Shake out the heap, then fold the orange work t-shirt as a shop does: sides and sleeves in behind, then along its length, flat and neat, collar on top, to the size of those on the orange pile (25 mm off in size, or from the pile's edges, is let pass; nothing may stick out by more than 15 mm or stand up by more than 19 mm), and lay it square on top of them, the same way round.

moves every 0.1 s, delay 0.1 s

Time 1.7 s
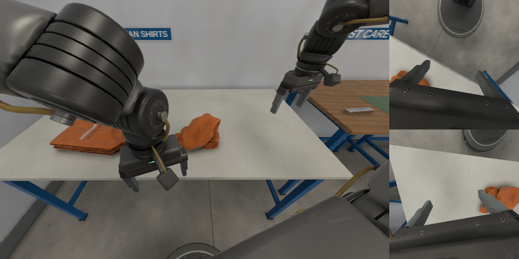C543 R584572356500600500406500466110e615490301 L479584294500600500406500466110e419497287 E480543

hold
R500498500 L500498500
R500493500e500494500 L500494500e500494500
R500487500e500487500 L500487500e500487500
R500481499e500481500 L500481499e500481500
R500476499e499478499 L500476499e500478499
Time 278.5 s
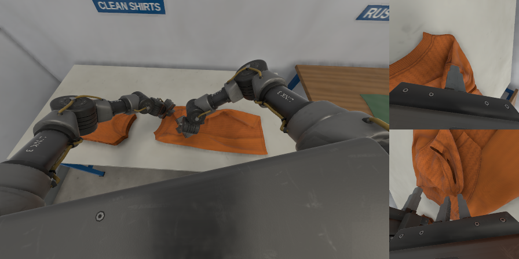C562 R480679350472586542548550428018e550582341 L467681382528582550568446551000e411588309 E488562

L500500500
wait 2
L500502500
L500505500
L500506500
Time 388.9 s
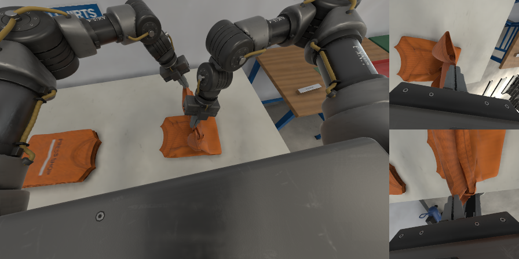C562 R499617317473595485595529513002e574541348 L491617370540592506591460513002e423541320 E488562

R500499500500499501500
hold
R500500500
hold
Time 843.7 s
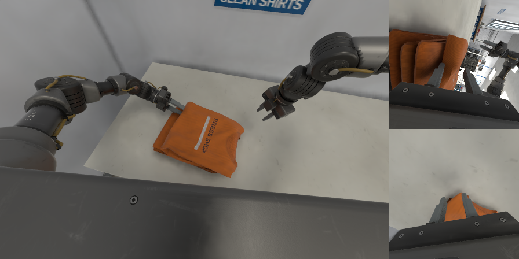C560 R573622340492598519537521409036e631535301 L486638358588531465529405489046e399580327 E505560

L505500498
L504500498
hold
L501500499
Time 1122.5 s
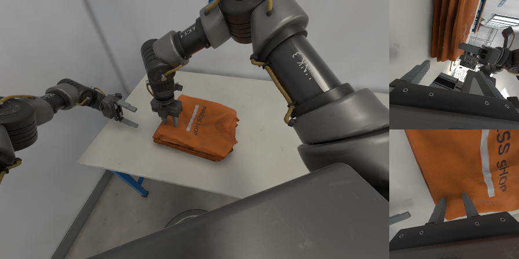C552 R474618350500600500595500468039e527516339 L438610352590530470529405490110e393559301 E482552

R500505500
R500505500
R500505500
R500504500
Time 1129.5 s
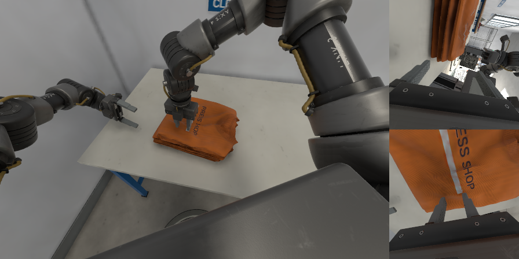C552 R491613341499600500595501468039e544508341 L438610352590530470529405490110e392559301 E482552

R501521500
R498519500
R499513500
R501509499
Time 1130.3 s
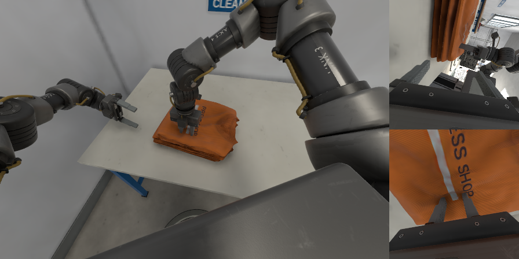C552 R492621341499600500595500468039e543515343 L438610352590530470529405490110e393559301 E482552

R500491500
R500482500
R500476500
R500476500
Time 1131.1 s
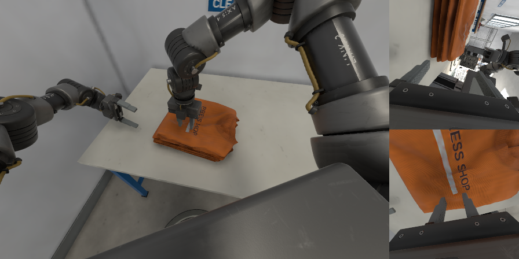C552 R492609341499600500595501468039e545506339 L438610352590530470529405490110e393559301 E482552

R501500500
hold
R500499502
R497498516
R495497532501499499500
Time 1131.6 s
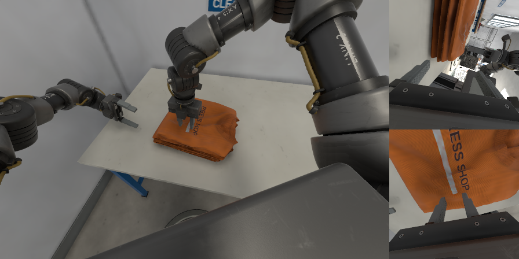C552 R492609342499600500595501468039e545506340 L438610352590530470529405490110e393559301 E482552

R494499541
R493500542
R493501541e492517507
R493500541e490518506
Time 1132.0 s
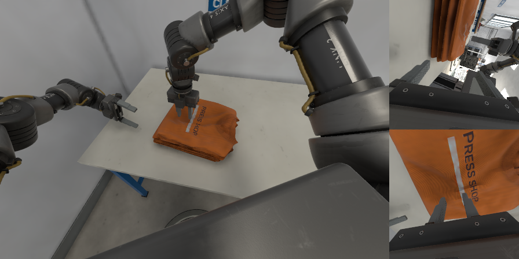C552 R489609358500600500595500469039e542510341 L438610352590530470529405490110e393559301 E482552

R494501541e487520506
R493501542e483520504
R493503541e479524504
R494507538
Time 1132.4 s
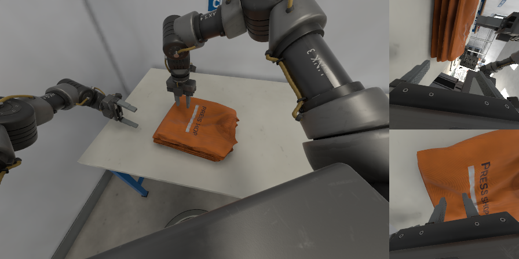C552 R486609376500600500595500469039e535519343 L438610352590530470529405490110e393559301 E482552

R496514524
R498521510e492521504
R500522501e499520506
R501519500e501516505
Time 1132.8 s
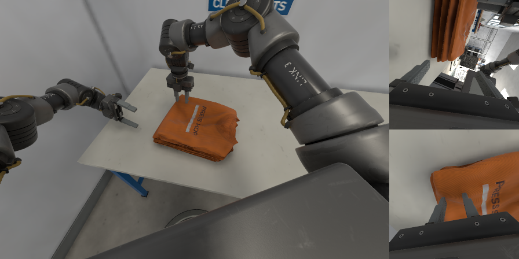C552 R485615384500600500595500469039e530528344 L438610352590530470529405490110e393559301 E482552

R501513500e500510503
R500509500e500508502
R499504500
R500502500
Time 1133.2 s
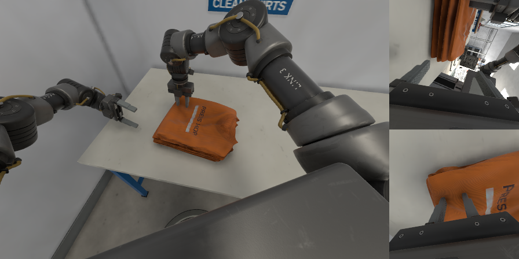C552 R485620384500600501595500469039e531531345 L438610352590530470529405490110e393559301 E482552

hold
R500499499
R500491499
R500481500
R500474503
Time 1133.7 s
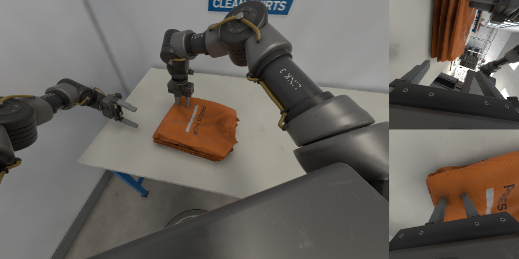C552 R485618384500600501595500469039e531528345 L438610352590530470529405490110e393559301 E482552

R501475506
R503484517
R504496525
R502511520
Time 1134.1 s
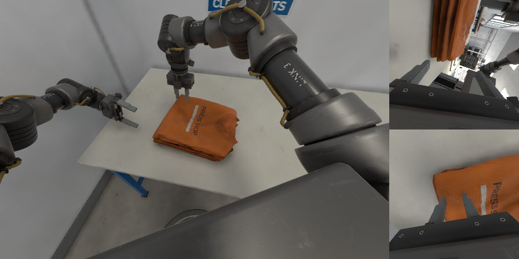C552 R486610389500600501595500469039e527527343 L438610352590530470529405490110e393559301 E482552

R501520509
R500522501500500500500
R501519499
R500513499
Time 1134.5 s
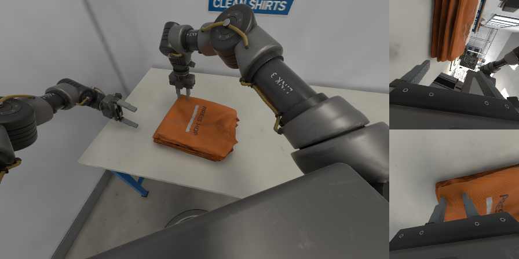C552 R486617392500600500595500469039e525533343 L438610352590530470529405490110e393559301 E482552

R500509500
hold
R500502500
hold
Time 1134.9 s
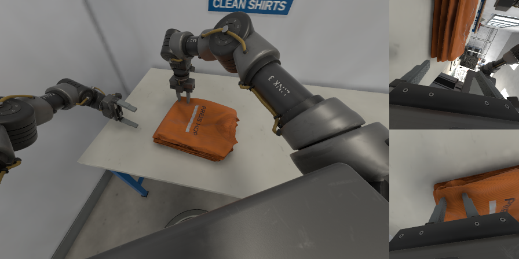C552 R486620392500600500595500469039e525535344 L438610352590530470529405490110e393559301 E482552

R500500500
R500491500
R501481499
R506474496
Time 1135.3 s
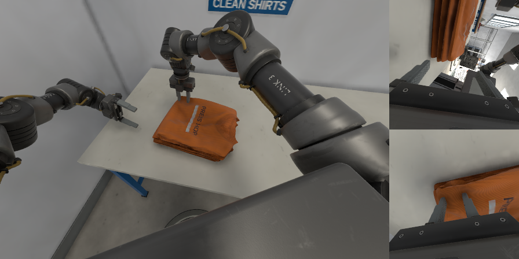C552 R486617392500600500595500469039e525532343 L438610352590530470529405491110e393559301 E482552

R513475491
R523482486
R531491480
R540498474
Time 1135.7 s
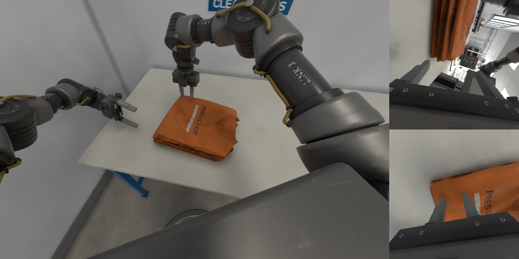C552 R495610387500600501595500469039e540523346 L438610352590530470529405490110e393559301 E482552

R542503472
R529512480
R511519492
R501522499
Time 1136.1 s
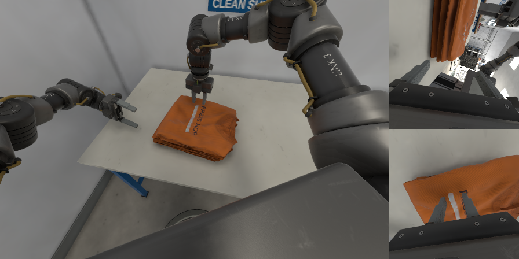C552 R506614379500600501595500469039e555523348 L438610352590531470529405490110e392559301 E482552

R499519501
R500514500
R501509499
hold
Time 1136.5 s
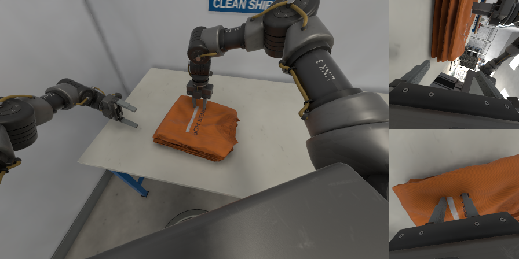C552 R506620379500600500595500469039e555527349 L438610352590530470529405490110e393559301 E482552

hold
hold
R499499500
R500491500
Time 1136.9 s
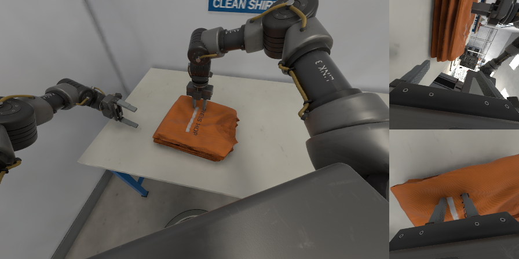C552 R506620379500600500595500469039e555527349 L438610352590530470529405490110e393559301 E482552

R500481500
R500476500
R500477499
R500481499
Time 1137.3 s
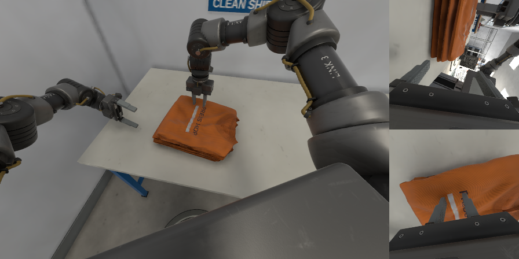C552 R506612379500600500595500469039e556522348 L438610352590530470529405490110e393559301 E482552

R500487500
hold
R500498500
hold
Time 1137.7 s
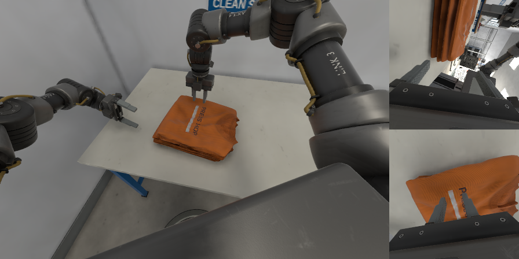C552 R506608379500600500595500469039e556520347 L438610352590530470529405490110e393559301 E482552

hold
R501500503500500500504
R501500508499500500514
R502500513
R503501516499500501514
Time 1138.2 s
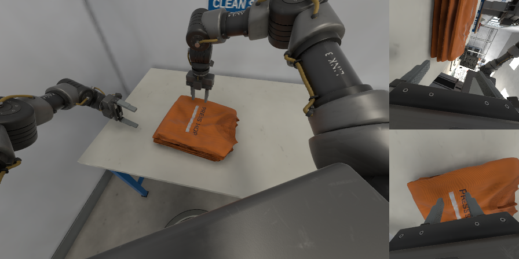C552 R506608382500600499595500469053e554521347 L438610352590530470529405490110e393559301 E482552

R504501519498501501500
R504501520498501501512
R503501520498500500500
R502501519498500500513
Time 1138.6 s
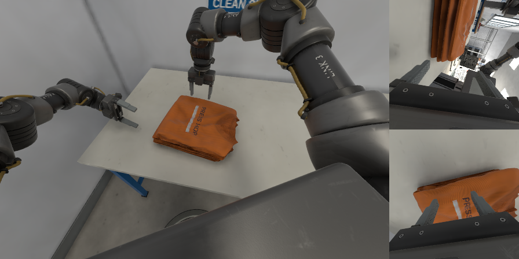C552 R508609390499600496595500468077e550524347 L438610352590530470529405490110e393559301 E482552

R501502517498500501500
R501502515499500501512
R501503513498500501500
R500503511498500500507
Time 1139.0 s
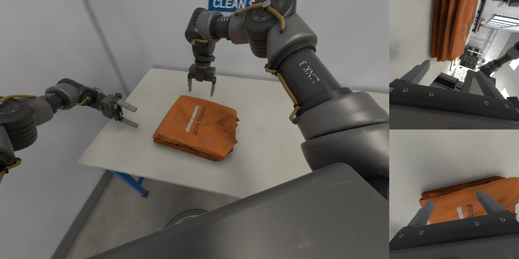C552 R508609396498600493595500468103e542527347 L438610352590530470529405490110e393559301 E482552

R499504510
R497505508499500500500
R496510507
R495514507
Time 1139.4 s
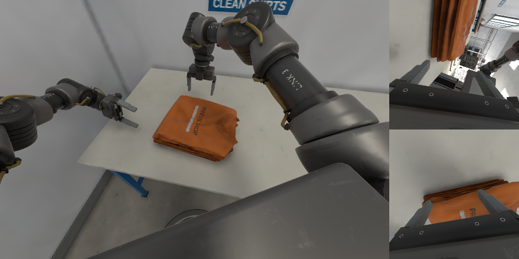C552 R508612400498600491595499468110e534533347 L438610352590530470529405490110e393559301 E482552

R495518505
R496519504
R498518502
R499517500
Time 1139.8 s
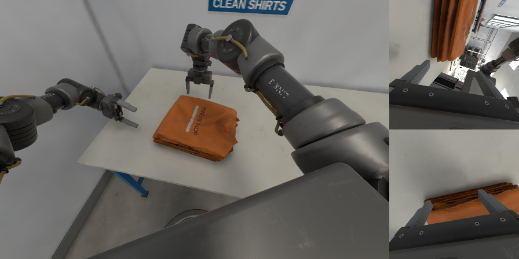C552 R506619402498600491595499468110e530540346 L438610352590530470529405490110e393559301 E482552

R500516499
R500514499
R500510499
R500507498
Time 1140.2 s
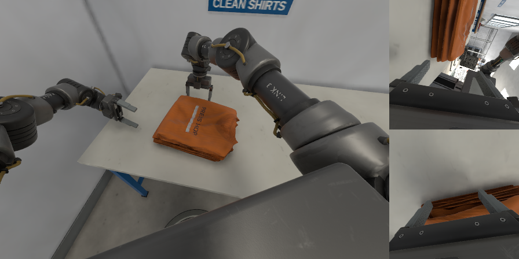C552 R506625401498600491595499468110e531543347 L438610352590530470529405490110e393559301 E482552

R500503499
hold
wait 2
R499500499
R499500497
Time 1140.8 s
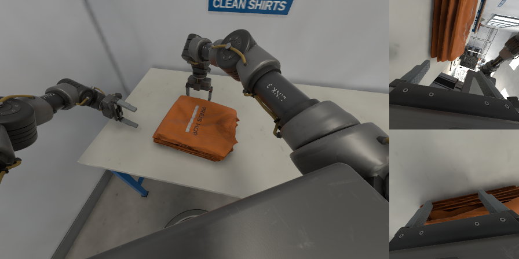C552 R506626401498600491595499468110e531543347 L438610352590530470529405490110e393559301 E482552

R499500496
R499499495
R498499494
R498500494500500501500
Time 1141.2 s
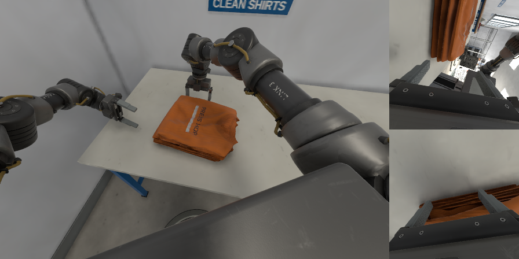C552 R505626399498600491595499468110e533542348 L438610352590530470529405490110e393559301 E482552

R498500495
R499500496
R499499496
R499498497
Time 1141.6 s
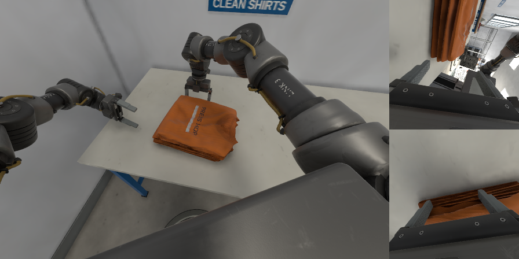C552 R504626397497600492595500468110e536541348 L438610352590530470529405490110e393559301 E482552

R499496498
R500495498
R500495498
R500496498
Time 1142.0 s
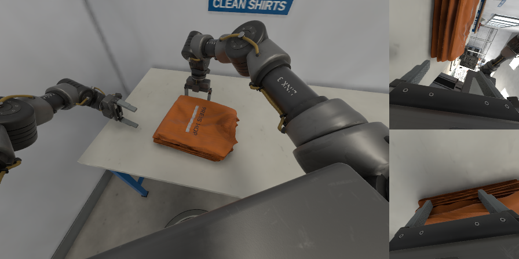C552 R504625396497600491595500468110e537539348 L438610352590530470529405490110e393559301 E482552

R499497498
R499499497
R498500496
R498500495
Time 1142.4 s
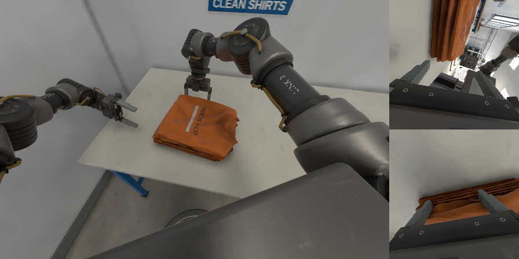C552 R504624396497600491595500468110e538538349 L438610352590530470529405490110e393559301 E482552

R499499495501500500500
R499499494
R498499494
R498500494
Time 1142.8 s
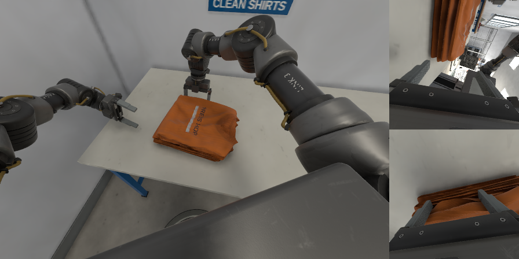C552 R503624393497600492595500468110e541537349 L438610352590530470529405490110e393559301 E482552

R498500495
R499500496
R499500497
hold
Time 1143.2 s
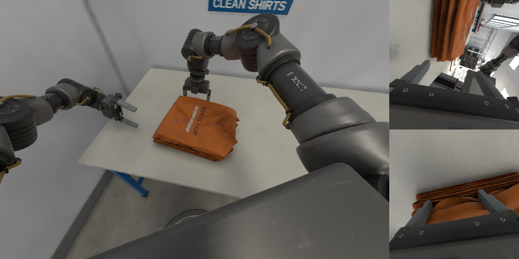C552 R503624392497600492595500468110e542536349 L438610352590530470529405490110e393559301 E482552

hold
hold
R501499503
R502499507
R503500512
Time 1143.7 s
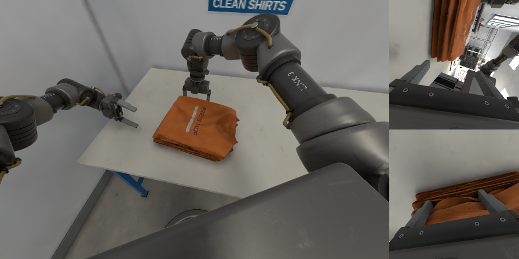C552 R503624392497600492595501468110e541537349 L438610352590530470529405490110e393559301 E482552

R504500515499500500500
R505500516
R505500515500500500496
R506499511
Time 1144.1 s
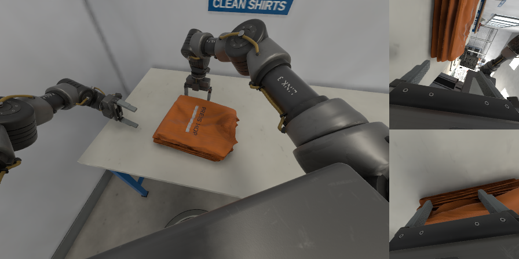C552 R505624398497600491595500468110e534541348 L438610352590530470529405490110e393559301 E482552

R507499507500500499486
R512499502
R516500499500500500491
R520499497
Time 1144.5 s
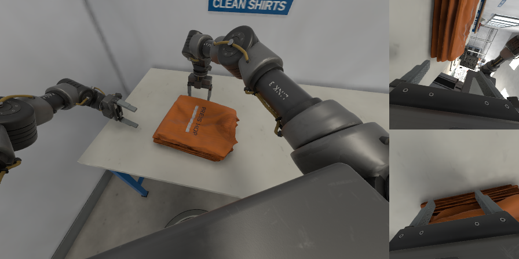C552 R508623401498600491595499468089e536541348 L438610352590530470529405490110e393559301 E482552

R521500496500500500493
R519499495
R518499495500500500492
R517499495
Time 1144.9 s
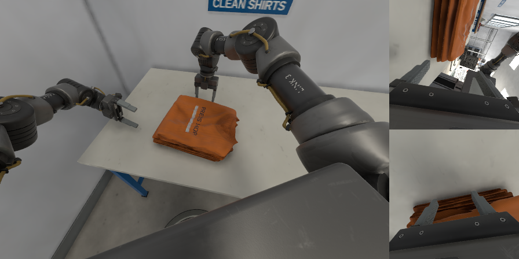C552 R516623399497600491595500468073e547537350 L438610352590530470529405490110e393559301 E482552

R518500495500500500493
R518500494
R517500494500500500493
R517500493
